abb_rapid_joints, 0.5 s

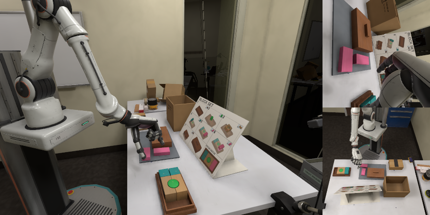R joints -5 26 136 -35 -38 -18, 569 118 856, 49 -17 -86, 34 94 0, 77, tips 21 -1 176, 22 133 178, 9 62 105, -14 57 94, -30 55 84. Torso joints 578. Camera 836 -483 1295, -32 89 -34, 94 33 -4
MoveAbsJ [-4.8,26.2,135.6,-35.0,-37.7,-17.8], vmax, fine, tool0;
g_MoveTo 76.9;
Set_thumb [21.3,-0.6,176.4];
Set_index [21.5,133.0,178.1];
Set_middle [8.6,62.2,105.1];
Set_ring [-14.2,57.2,93.6];
Set_little [-30.3,55.5,84.4];
Set_torso [578.4];

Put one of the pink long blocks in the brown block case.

MoveAbsJ [-3.3,26.8,135.1,-61.7,-43.9,-7.4], vmax, fine, tool0;
g_MoveTo 76.6;
Set_thumb [21.4,0.3,176.4];
Set_index [21.6,132.8,178.0];
Set_middle [8.6,62.3,105.1];
Set_ring [-14.3,57.3,93.6];
Set_little [-30.1,55.7,84.0];
